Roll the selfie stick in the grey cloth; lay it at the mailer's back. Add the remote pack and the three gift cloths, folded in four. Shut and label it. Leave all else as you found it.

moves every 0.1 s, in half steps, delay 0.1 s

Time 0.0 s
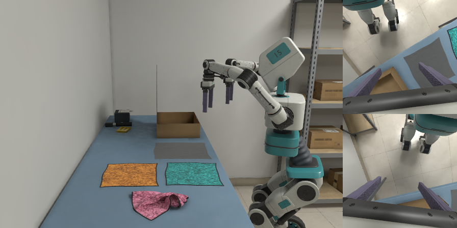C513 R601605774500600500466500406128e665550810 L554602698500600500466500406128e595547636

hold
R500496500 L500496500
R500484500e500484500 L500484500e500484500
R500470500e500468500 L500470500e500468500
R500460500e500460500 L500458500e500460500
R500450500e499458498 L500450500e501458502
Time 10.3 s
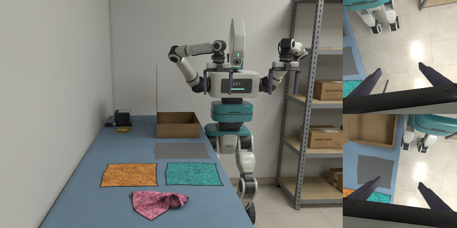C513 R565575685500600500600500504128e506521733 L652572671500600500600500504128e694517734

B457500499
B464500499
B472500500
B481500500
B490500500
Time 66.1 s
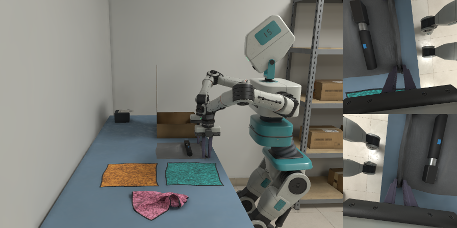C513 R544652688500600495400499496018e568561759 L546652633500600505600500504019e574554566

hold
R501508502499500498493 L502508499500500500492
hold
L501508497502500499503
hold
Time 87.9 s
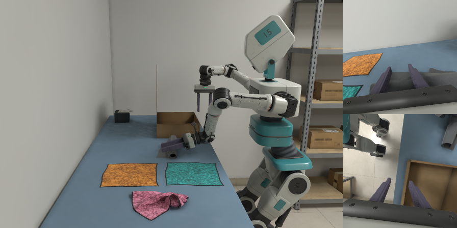C513 R553614737500600500400500497061e602553793 L485644646404526493492499600057e559567607

L482514496e499508509
L480514499
L480510499
L480506499
L480504497
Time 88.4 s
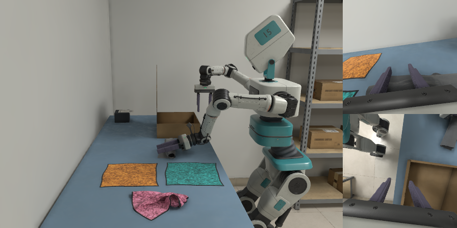C513 R553614737500600500400500497061e602552793 L479646646404526492492500600057e559569608

L487504499
hold
hold
hold
L491504499
L482506498e500504506
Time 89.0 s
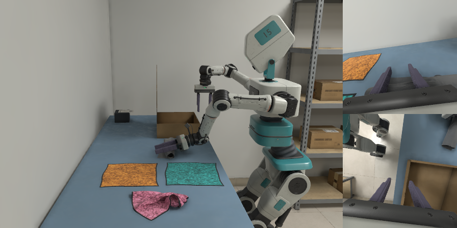C513 R553614737500600500400500497061e602552793 L477647646404526493492500600057e559570608

L480506499e500506511
L480508499
L480508497
L480508497
L478510498
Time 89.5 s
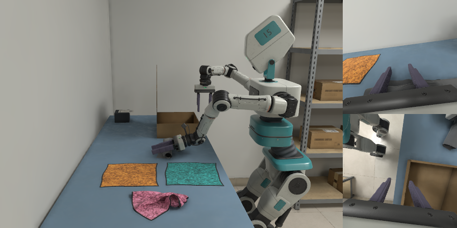C513 R553614737500600500400500497061e602553793 L472647645404526493492499600057e559571609

L478510498
L480512497
L480512497
L480512497
L482512496
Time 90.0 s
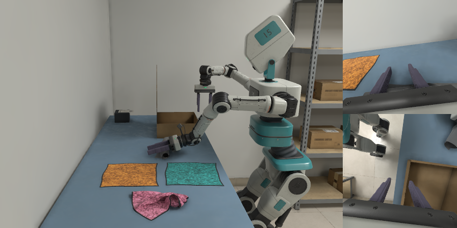C513 R553614737500600500400500497061e602553793 L466647645404527493492499600057e559573609

L482514498
L482514498
L482516498
L482514498497502503500
L491512499
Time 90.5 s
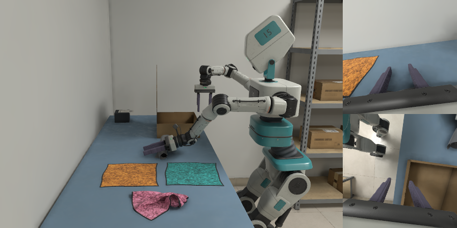C513 R553614737500600500400500497061e602553793 L461648644404527492492499600057e559576610

hold
hold
hold
hold
L503502501e499502509
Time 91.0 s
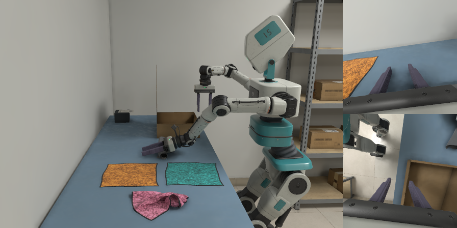C513 R553614737500600500400500497061e602553793 L460649644404527493493500600057e559577610

L503496501
L503484501e499494492
L504470499501500502500e499488475
L513458495500502496500e501468457
L524454491501502487500e505456438
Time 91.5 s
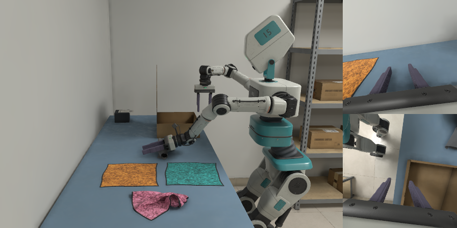C513 R553614737500600500400500497061e602552793 L461644644404527493493500600057e559572605

L537446484502504482500e510446428
L547444478499506481500e518438423
L551452477494508479500e525446423
L547462478488512474500e529456428
L544464475484514474500e531454440
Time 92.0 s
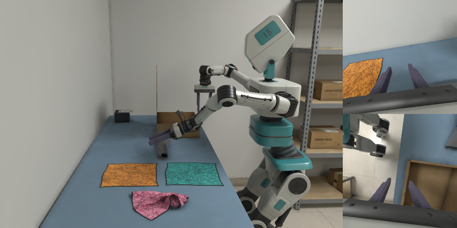C513 R553614737500600500400500497061e602553793 L473631639410544497499503600057e564557585

L545466473482516475500e532460443
L547470472481516473500e534470443
L547474470481516473500e535466455
L545476471481516473500e532468465
L542476470481516473500e528480466
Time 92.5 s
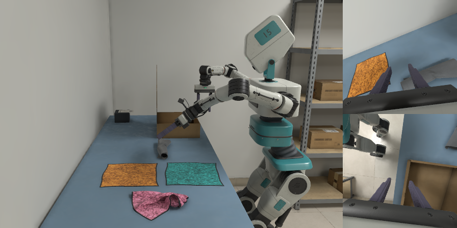C513 R553614737500600500400500497061e602553793 L486622631424565501517519597057e574547571

L540480468481516473500
L538486469480516473500
L535488472482518475500
L533492473485520476500
L528494473485524478500
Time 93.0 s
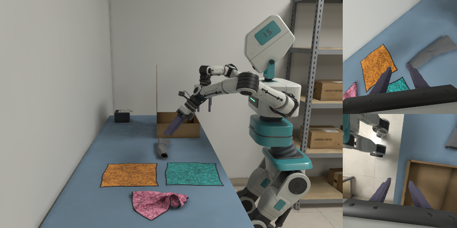C513 R553614737500600500400500497061e602552793 L496617623442581499538528588057e580543565

L527496475487528481500
L526496478489530481500
L525494476489528481500
L523494476489528481500
L523496476489528481500
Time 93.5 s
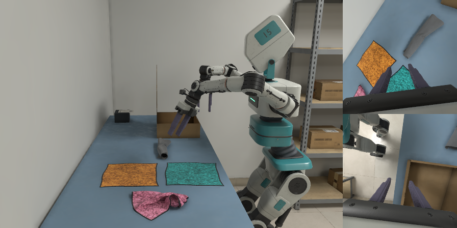C513 R553614737500600500400500497061e602552793 L504615616458591502565528571057e583543561

L521498475489528481500
L519498476489528481500
L517500477489528481500
L515500477489528483500
L510500481491522486500
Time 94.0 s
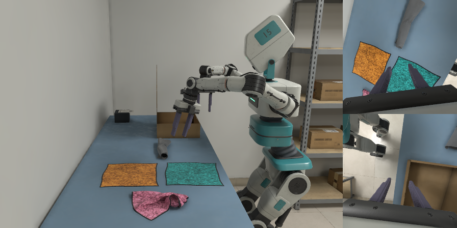C513 R553614737500600500400500497061e602552793 L509615610476597502586520548057e582545560

L506500487494516489500
L504500494
L501500497497502499500
L500500500
hold
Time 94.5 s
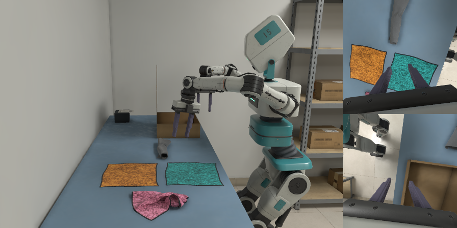C513 R553614737500600500400500497061e602552793 L510615607483598500591516538057e581545562

B501500500
B509500500
B523500500
B538500500
B549500501
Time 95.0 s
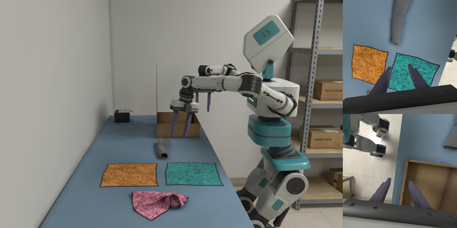C513 R547613737500600500400500497061e593552793 L504614607482598499591517538057e572545562

B554500501
B552500500
B546500500
B534500500
B519500500
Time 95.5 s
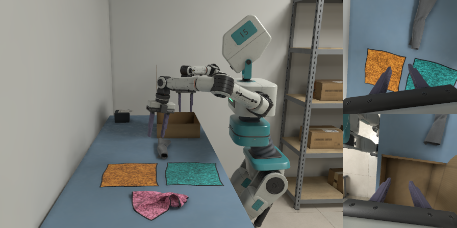C513 R518614737500600500400500496061e566552793 L476615607483599499591516538057e546545562

hold
hold
hold
hold
hold
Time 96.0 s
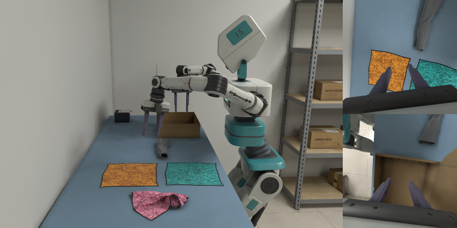C513 R516614737500600500400500496061e565552793 L474615607483598499591516538057e545545562

hold
R499504479501500502500
R496508455500498504503
R493510428500498506500
R490514410500498506505
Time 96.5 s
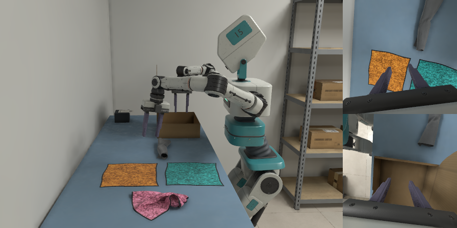C513 R515615730498600500400498496061e560550789 L474615607483598499591516538057e545545562

R487516402498496507500e443474442
R485516401497496510500e445476437
R482516404497498510500e447478432
R482516404497498510503
R479516401497498510500
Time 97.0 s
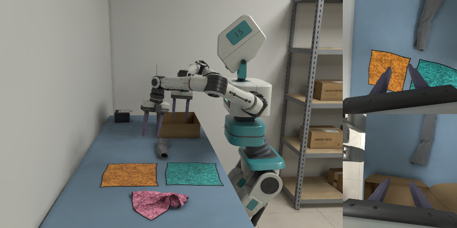C513 R511619703490600500401490493069e544544770 L474615607482598499591516538057e545545562

R473516399498498511500
R472516400498498511500
R468516403498498511503
R464518409498498511500e471502415
R460524415498498511500e477506419
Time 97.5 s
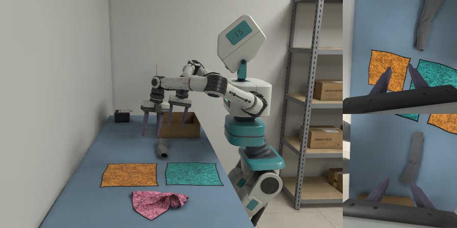C513 R504624675481598499402481491072e532544746 L474615607483598499591516538057e545545562

R454534427
R450542440498500505500
R454542457
R462534473
R479520489
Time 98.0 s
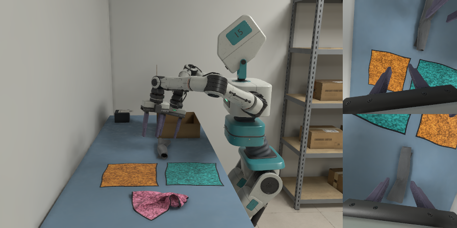C513 R492634658476597498403476491072e527551729 L473615607483598499591516538057e545545562

hold
hold
hold
R494512500
R489526500501500497500
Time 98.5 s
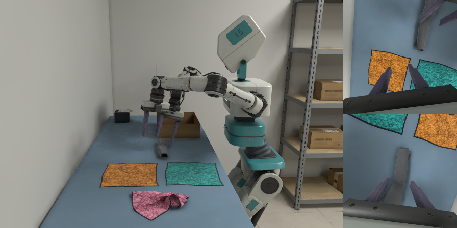C513 R490636657476597498403476491072e526552729 L474615607483598499591516538057e545545562

R489536500500500496500
R490542502500500496497
R490538502
R494530500499500498500
R496524500
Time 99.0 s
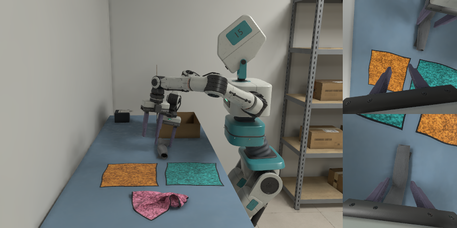C513 R487646657479598498403479491071e525559727 L473615607483598499591516538057e545545562

R496520500
R497512499
R497506499500500500493
R500504500
R500504500500500500493
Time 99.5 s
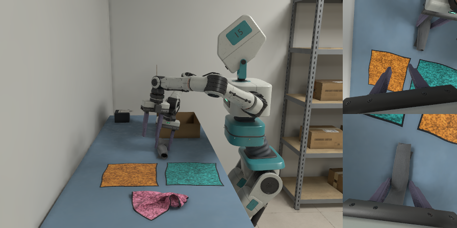C513 R486650657479598498403479491062e524561726 L474615607483598499591516538057e545545562

R500502500
R500502500500500500493
hold
R500500500500500500493
hold
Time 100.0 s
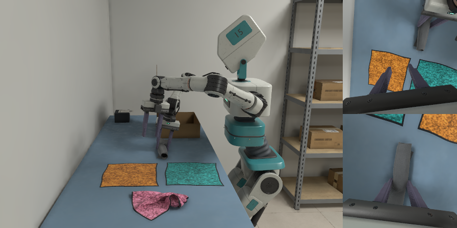C513 R486650657479598498403479491041e524561726 L474615607483598499591516538057e545545562

R500500500500500500495
hold
hold
R500500500500500500493
hold
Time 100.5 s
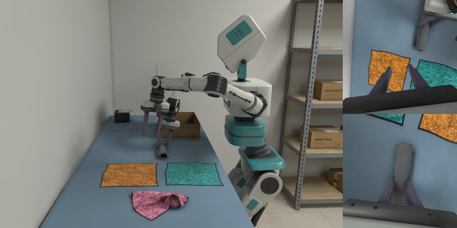C513 R486650657479598498403479491033e524561726 L474615607483598499591516538057e545545562

R500500500500500500493
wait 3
R500492500
R502482499
R504470500
R506460500
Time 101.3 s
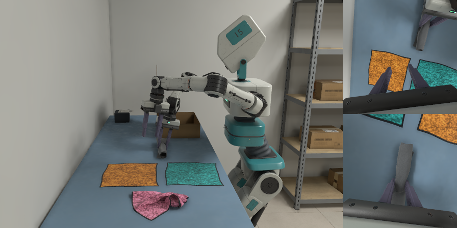C513 R487647657479598498403479491032e525559727 L473615607483598499591516538057e545545562

R509448501
R515442505501502502500
R523436511500504504500
R532430516500504504500e518448525
R536430523500504504500e521446528
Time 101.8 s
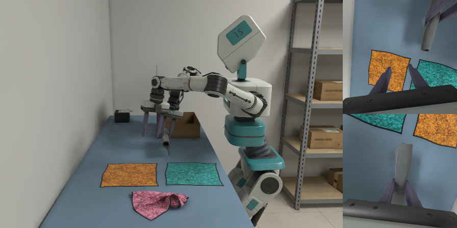C513 R492630660476597498403476494032e528549731 L473615607483598499591516538057e545545562

R538434527499504503500
R533444532501504502500
R527452539
R527458556
R526462571
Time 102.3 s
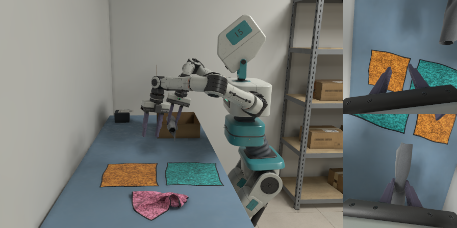C513 R501615670474597499404474496032e534539744 L473615607483598499591516538057e545545562

R520468584
R516474590
R509484588e541500581
R501492585
R498498586
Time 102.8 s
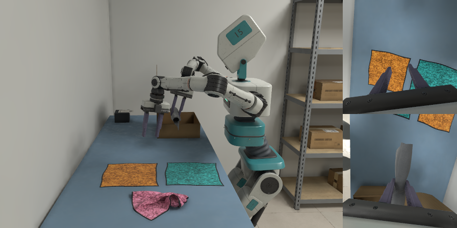C513 R505609694474597499403474496032e544539767 L474615607483598499591516538057e545545562

R496500587
R496500587
R498500586
R498500586e551524558
R495500585e550524550
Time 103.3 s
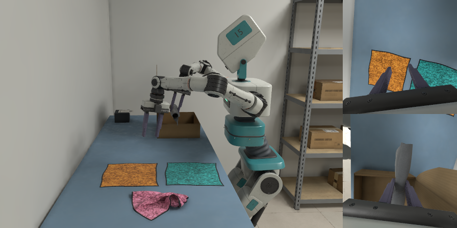C513 R504610719474597499403474496032e557546785 L473615607483598499591516538057e545545562

R496498581501502502500e549530546
R495500579e549530541
R490506576501500504500e548530538
R485510574500500504500e541532530
R483514570500500504500e537532525
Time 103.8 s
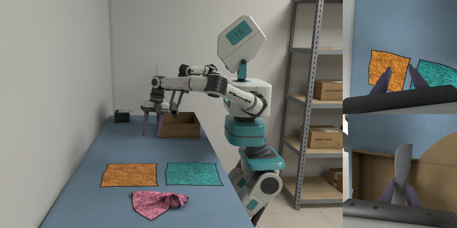C513 R501611740472596498404472496032e571555797 L473615607482598499591516538057e545545562

R482516566501500504500e531530521
R483514553501500504500e524522514
R488510536e516514509
R492504520e508504504
hold
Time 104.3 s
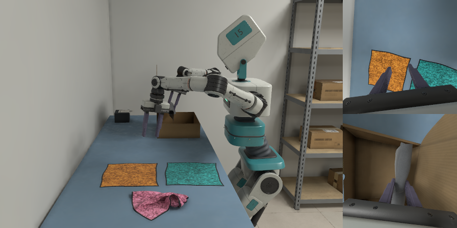C513 R498614753470595499405470496032e577561800 L473615607483598499591516538057e545545562

hold
hold
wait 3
R502498499
hold
hold
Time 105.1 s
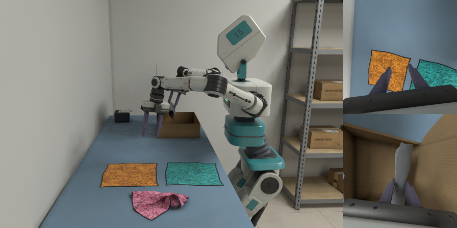C513 R498614753469595499405469496032e577560800 L473615607483598499591516538057e545545562

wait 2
R489512500500500504500
R478524498500500506500
R468538499501500508500
R461548499499500509500
R464554500499500509500
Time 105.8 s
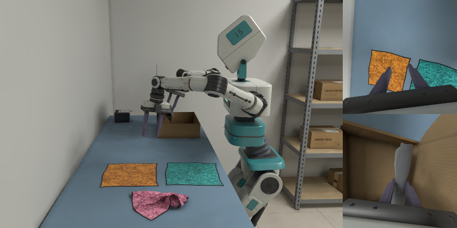C513 R492621753465594499406465496032e575562800 L473615607483598499591516538057e545545562

R470552500498500507500
R476552498500500504500
R478554499
R485550499
R491542499
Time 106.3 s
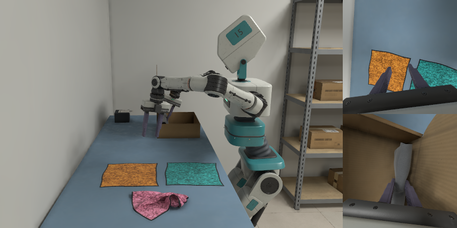C513 R485636753461592499408461496032e570566799 L473615607483598499591516538057e545545562

R500534500
R504528500e500498500
R504522500
R504518499
R506520500
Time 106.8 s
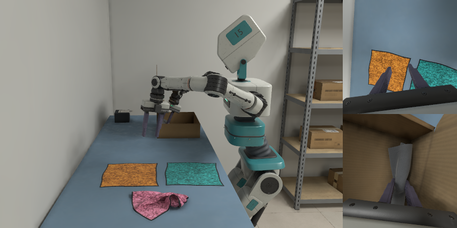C513 R485645753461592498408461496032e569567798 L473615607482598499591516538057e545545562

R504516500
R504512500
R502506499
R502502499
hold
